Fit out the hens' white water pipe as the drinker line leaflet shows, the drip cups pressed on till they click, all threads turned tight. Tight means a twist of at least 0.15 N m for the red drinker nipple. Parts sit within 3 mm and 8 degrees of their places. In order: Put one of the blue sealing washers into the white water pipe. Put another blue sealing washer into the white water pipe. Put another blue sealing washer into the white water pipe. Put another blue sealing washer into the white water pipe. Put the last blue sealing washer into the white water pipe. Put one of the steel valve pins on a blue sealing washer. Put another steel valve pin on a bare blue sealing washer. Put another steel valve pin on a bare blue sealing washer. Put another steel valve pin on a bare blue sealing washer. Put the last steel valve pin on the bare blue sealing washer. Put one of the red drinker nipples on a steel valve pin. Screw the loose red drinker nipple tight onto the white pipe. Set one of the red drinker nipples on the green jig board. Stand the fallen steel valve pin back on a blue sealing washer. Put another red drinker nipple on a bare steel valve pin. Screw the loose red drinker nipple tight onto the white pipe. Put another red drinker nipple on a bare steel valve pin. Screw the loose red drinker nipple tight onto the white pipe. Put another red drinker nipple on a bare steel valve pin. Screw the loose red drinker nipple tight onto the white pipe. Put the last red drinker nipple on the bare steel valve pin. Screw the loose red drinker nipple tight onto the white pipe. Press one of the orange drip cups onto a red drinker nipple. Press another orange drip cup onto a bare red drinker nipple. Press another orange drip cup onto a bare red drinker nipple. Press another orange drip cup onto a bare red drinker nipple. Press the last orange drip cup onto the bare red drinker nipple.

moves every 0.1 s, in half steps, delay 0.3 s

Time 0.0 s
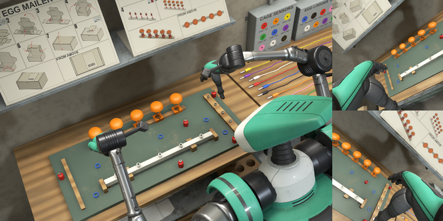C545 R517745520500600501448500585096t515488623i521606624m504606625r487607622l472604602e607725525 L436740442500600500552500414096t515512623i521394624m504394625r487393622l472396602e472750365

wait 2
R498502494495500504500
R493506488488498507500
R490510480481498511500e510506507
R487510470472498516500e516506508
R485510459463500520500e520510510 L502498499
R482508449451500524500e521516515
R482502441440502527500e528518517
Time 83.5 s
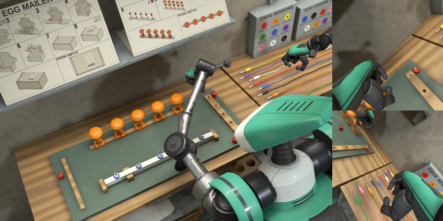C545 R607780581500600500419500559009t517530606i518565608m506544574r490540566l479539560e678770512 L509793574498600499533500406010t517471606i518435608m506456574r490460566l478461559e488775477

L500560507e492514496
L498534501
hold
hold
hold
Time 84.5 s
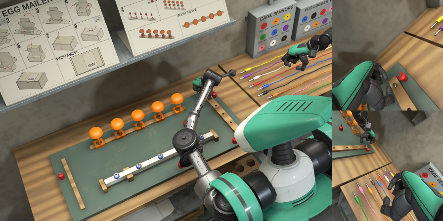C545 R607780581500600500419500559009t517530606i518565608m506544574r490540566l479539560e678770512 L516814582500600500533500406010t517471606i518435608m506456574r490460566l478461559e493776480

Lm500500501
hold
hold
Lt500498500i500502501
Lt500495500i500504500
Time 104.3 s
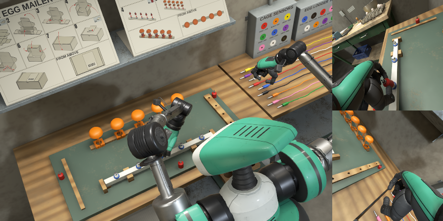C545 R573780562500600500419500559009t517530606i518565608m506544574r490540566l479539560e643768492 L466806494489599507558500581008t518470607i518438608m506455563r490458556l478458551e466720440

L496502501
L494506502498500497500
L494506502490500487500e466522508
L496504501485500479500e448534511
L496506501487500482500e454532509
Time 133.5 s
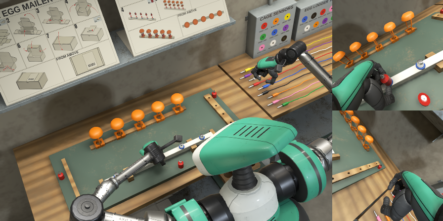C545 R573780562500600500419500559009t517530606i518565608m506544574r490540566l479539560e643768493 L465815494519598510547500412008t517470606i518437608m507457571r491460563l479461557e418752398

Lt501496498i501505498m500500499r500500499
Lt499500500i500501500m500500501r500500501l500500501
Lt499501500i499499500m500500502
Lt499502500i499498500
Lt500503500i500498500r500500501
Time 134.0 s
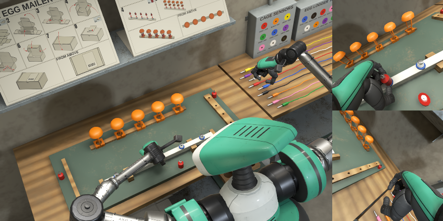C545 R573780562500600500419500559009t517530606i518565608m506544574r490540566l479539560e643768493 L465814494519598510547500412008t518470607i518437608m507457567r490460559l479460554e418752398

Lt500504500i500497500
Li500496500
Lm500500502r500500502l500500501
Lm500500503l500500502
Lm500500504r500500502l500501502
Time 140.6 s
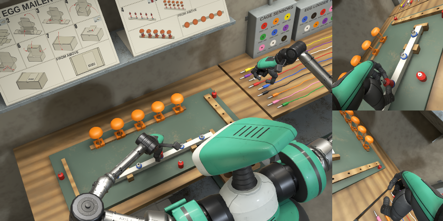C545 R573780562500600500419500559009t517530606i518565608m506544574r490540566l479539560e643768492 L465809495499600500480500402007t518468607i518437608m506456563r490457556l478459551e419750398

L503506500497604500500
L504506499496612498500
L504506499496616498500e524512599
L504504499496616501500
L504504499496616501500
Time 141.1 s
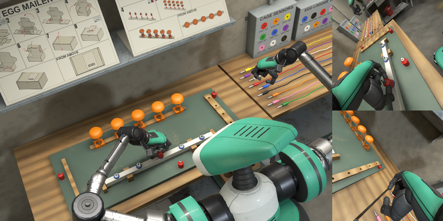C545 R573780562500600500419500559009t517530606i518565608m506544574r490540566l479539560e643768492 L465809496499600501414500448007t518468607i518437608m506456563r490457556l478459551e417758406

L506504498496616501500e549504600
L505504496497606500500
L504504495496590501500
L501504494497560502500e529498539
L501502494497528502500
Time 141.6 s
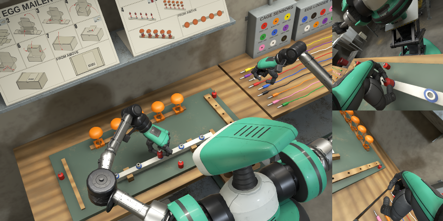C545 R573780562500600500419500559009t517530606i518565608m506544574r490540566l479539560e643768492 L466809496500600501411499545007t522469606i518437608m506456563r490457556l478459551e425760430

L499502496
hold
Lt496475484i506526481m500499500
Lt497488494i503514493
Lt500501500i500501500m500501500
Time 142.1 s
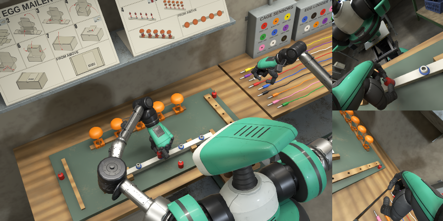C545 R573780562500600500419500559009t517530606i518565608m506544574r490540566l479539560e643768493 L466809496500600501438499578007t525468606i518437608m506456563r490457556l478459551e431760439

Li500499500m500501500
Lt500502500i500498500
Lt500502501i500497500
Lt499503500i499497500
Lt496506500i499495500m500501505r500501502l500501501
Lt494505499m500500506r500502506l501502505
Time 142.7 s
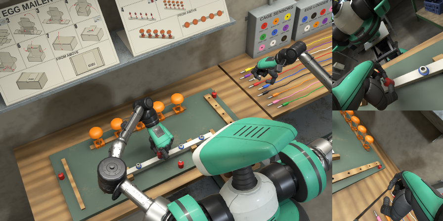C545 R573780562500600500419500559009t517530606i518565608m506544574r490540566l479539560e643768493 L466810495500600500438500579009t525470607i518435608m506456563r490457556l478459551e431760439

Lt494503500m500499507r500502504l500501504
Li500500499m500500506r500502507l500501503
L500488500t497500500m500500505l500500502
L500468500r500500504
L506452498500496500500m500500502r500500502l501500502
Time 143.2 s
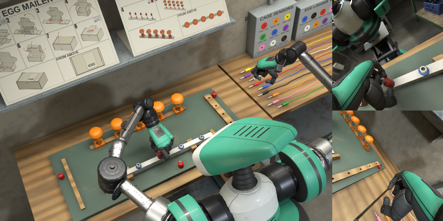C545 R573780562500600500419500559009t517530606i518565608m506544574r490540566l479539560e643768492 L466810495500600500439500579018t519476606i517430608m506456570r490459560l478460555e431760439

L515446494500490500500
L521460492500466500500l500500502e489480478
L526480491502436499500l500500502e471488454
L526498488502414499500e460492435
L524504489502408499500e458496427
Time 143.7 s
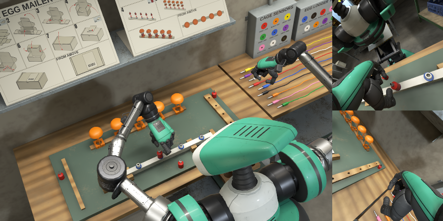C545 R573780562500600500419500559009t517530606i518565608m506544574r490540566l479539560e643768493 L468800495500600500434500575017t517476606i517431607m506456574r490460565l479461557e432757438

L524506489502408499500e460498420
L523506491502406499500e466498421
L523508491502406499500e472494421
L521510492502406499500e481488424
L521512492502408499500e488482430
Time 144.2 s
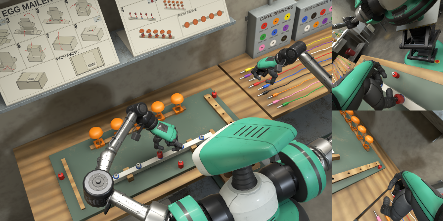C545 R573780562500600500419500559009t517530606i518565608m506544574r490540566l479539560e643768492 L474800493499600500401499511017t517476606i517431607m506456574r490460566l479461559e423755423

L520512493502408499500e495476439
L520512493503410498500e503466450
L520516493502412499500e509462468
L516520495502420499500e510468487
L510526497502430499500e508484504
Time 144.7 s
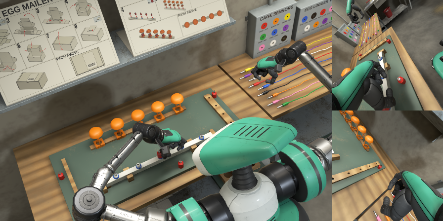C545 R573780562500600500419500559009t517530606i518565608m506544574r490540566l479539560e643768492 L480803491499600499425499434017t517476606i517431607m506456574r490460566l479461559e419751405

L504522499503446500500e506490511
hold
L501502502500492500500
L500500500
hold
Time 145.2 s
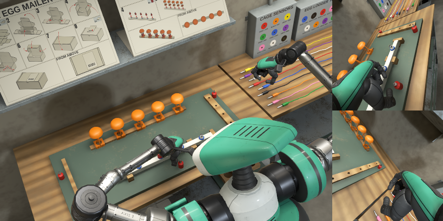C545 R573780562500600500419500559009t517530606i518565608m506544574r490540566l479539560e643769493 L483808489500600500474500403017t517476606i517431607m506456574r490460566l479461559e421745402

L503506498
L510516493
L513530490
L508542494
L505544496
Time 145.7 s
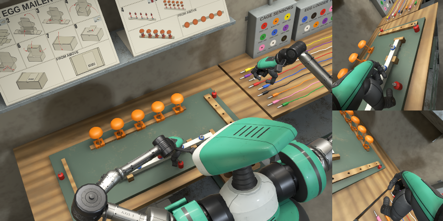C545 R573780562500600500419500559009t517530606i518565608m506544574r490540566l479539560e643768493 L483809489500600500475500403017t517476606i517431607m506456574r490460566l479461559e421745403

L502532499
L500518500
hold
hold
hold
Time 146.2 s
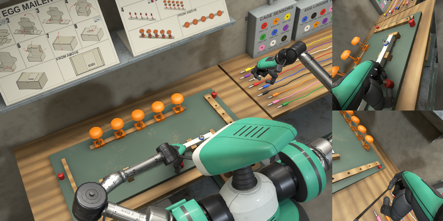C545 R573780562500600500419500559009t517530606i518565608m506544574r490540566l479539560e643769493 L485818488500600499475499403017t517476606i517431607m506456574r490460566l479461559e420747406

Lt501495500i501505500
hold
hold
Lt500498500i500505500
hold
Lt500502500i500501500
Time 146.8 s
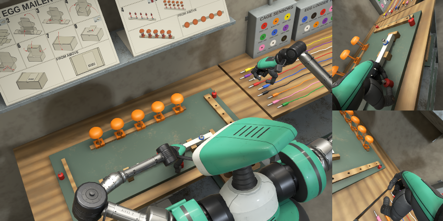C545 R573780562500600500419500559009t517530606i518565608m506544574r490540566l479539560e643768493 L485819488500600499475499403011t518472606i518435607m506456574r490460566l479461559e420748406

Lt500498498i501503498m500500498r500499499l500500499
Lt500493496i501506496m500500497r500500497l501500497
L500492500t500492496i501507496m500500497
L500476500t501491497i501509497m500500497r500500497
L497458500501482502500m500500497r500500497l500500498e506476491
L492446496502450499500m500500497l500500498e514468499
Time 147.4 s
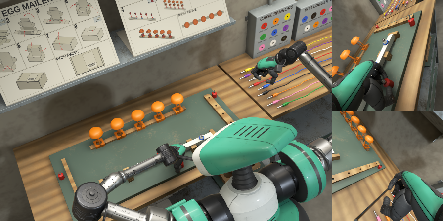C545 R573780562500600500419500559009t517530606i518565608m506544574r490540566l479539560e643769493 L485819488500600499475499403009t518471605i518438607m506456572r490460564l479460558e420748406

L486442495502422499500i502509496m500500497r500500497l500500498e516470515
L481446494502410499500m500500497r500500497l500499498e523464528
L474456495500408500500e532454536
L468464494500408500500m500500497r499499498l500499498e529468543
L464472492500408500500e526478545
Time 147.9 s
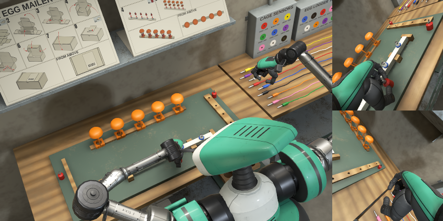C545 R573780562500600500419500559009t517530606i518565608m506544574r490540566l479539560e643768492 L483809487500600500505500400008t518470606i518437608m507456568r491460560l479460554e422743406

L461482491500408500500e529480546
L458488491500406500500m500499498r500499499l500499499e532476543
L456494491498406501500e531480542
L456496491498408501500e533476535
L456500491500408500500i501510495r500498499e528484531
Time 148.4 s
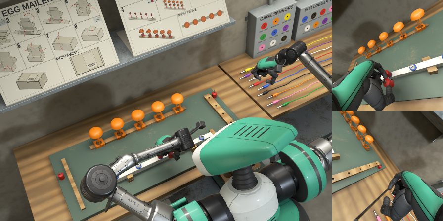C545 R573780562500600500419500559009t517530606i518565608m506544574r490540566l479539560e643768492 L475800486501600500576500435008t518470606i518437608m507456564r490459557l478459552e429735415

L454502492500408500500e520496530
L453504490499408498500e512504526
L450504490499408498500e507506520
L450506490500408500500e512494513
L450508490500416500500e509496508
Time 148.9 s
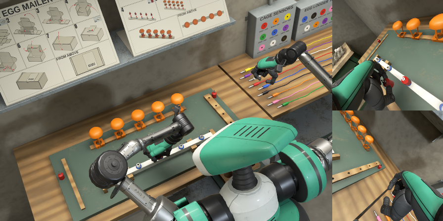C545 R573780562500600500419500559009t517530606i518565608m506544574r490540566l479539560e643768493 L463799484500600501599500512008t518470606i518437608m507455563r490457556l478458551e436731424

L457512492500430500500e502502506
L468514494500452500500e502500503
L485508496500476500500
hold
L500498500
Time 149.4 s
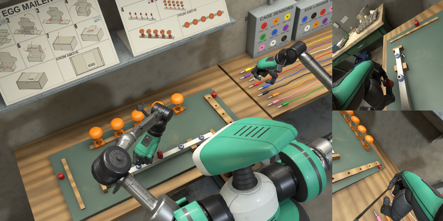C545 R573780562500600500419500559009t517530606i518565608m506544574r490540566l479539560e643768492 L451802481501600500563499578008t518470606i518437608m507455562r490457556l478458551e437731427

L500498500
L501492504500510500500
L502480516500532500500
L504474532501556502500
L505480551500576503500e515488506
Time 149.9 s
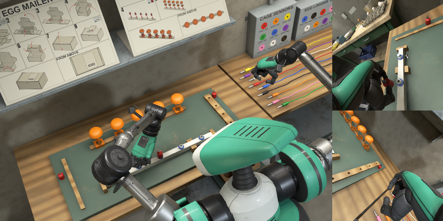C545 R573780562500600500419500559009t517530606i518565608m506544574r490540566l479539560e643768492 L449803481501600500554500584008t518470606i518437608m507455562r490457556l478458551e438731427

L506492562498588501500e512492506
L508500564498594501500e502498499
L505506561500596500500e487506490
L504510559501594502500e469524485
L504516556501594502500e459536481
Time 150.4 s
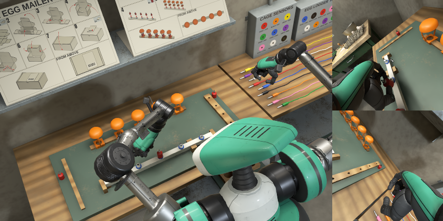C545 R573780562500600500419500559009t517530606i518565608m506544574r490540566l479539560e643768492 L450798491500600500589500546008t518470606i518437608m507455562r490457556l478458551e440729428

L503524555500594500500e459536475
L503532550500596500500e463530470
L503544545502596499500e459540468
L501552534502592499500e459546468
L499562523502584499500e462548469
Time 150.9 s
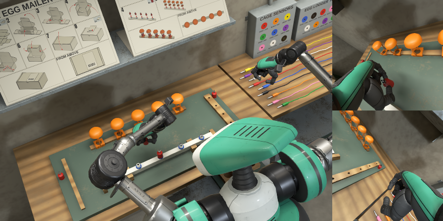C545 R573780562500600500419500559009t517530606i518565608m506544574r490540566l479539560e643768492 L451802506500600499593500464008t518470606i518437608m507455562r490457556l478458551e433734425

L500558513502566499500
L501540504502538499500
L500524500t499493497
L502518499
L500514500
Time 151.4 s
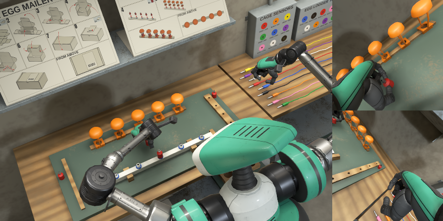C545 R573780562500600500419500559009t517530606i518565608m506544574r490540566l479539560e643769493 L452815514500600499544499410008t518470606i518437608m507455562r490457556l478458551e425745418

hold
hold
hold
Lt500496498i501506497
Lt500499500i500501500
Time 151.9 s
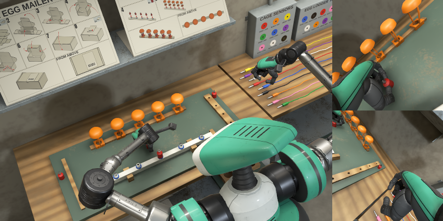C545 R573780562500600500419500559009t517530606i518565608m506544574r490540566l479539560e643769493 L452819514500600500538500408008t517470606i518437608m507455562r490457556l478458551e424747418

Lt500501500i500499500
Lt500502500i500498500
Lt500503500i500498500
Lt500503500i500498499
Lt499505500i499495500m500501504r500501502l500501501
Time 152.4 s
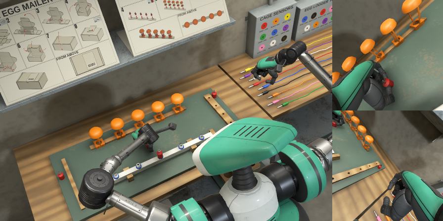C545 R573780562500600500419500559009t517530606i518565608m506544574r490540566l479539560e643769493 L452819514500600500538500408010t517470607i518436608m507455562r490457556l478458551e424747418

Lt499503500m500502507r500502506l500500503
Lm500502508r500501505l500501504
Li500499500m500500506r500501503l501503504
L500490500m500499505r500500502l501502505
L500472497r500500502
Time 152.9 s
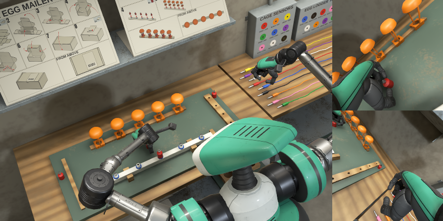C545 R573780562500600500419500559009t517530606i518565608m506544574r490540566l479539560e643769493 L452819514500600500538500408017t517476607i517431608m507457568r490459560l478459553e424747418

L494450492r500500502
L480432480r500500502l500500502e497478462
L469434471r500500502l500500501
L465454466
L471480471r500501501
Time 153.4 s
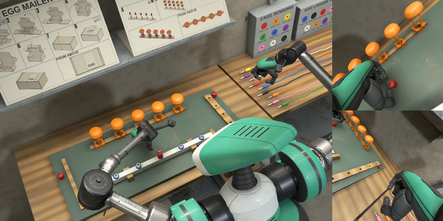C545 R573780563500600500419500559009t517530606i518565608m506544574r490540566l479539560e643769493 L451812514500600500538500408017t516476607i517430608m507456574r490459563l479461559e423746416

L484492485r500501501
hold
hold
hold
L500500500t501501503i499498504
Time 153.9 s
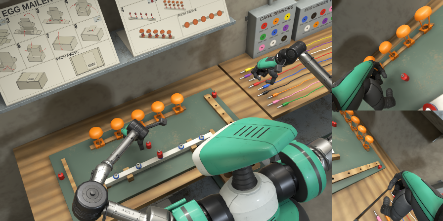C545 R573780562500600500419500559009t517530606i518565608m506544574r490540566l479539560e643768492 L444804507500600500538500408017t516476607i517430608m507456574r490460565l479461560e421745406

Lt501509511i498488513
Lt503522517i498475516
Lt498531513i499472511
Lt500526506i501478503
Lt497514500i501489499
Lt498506499
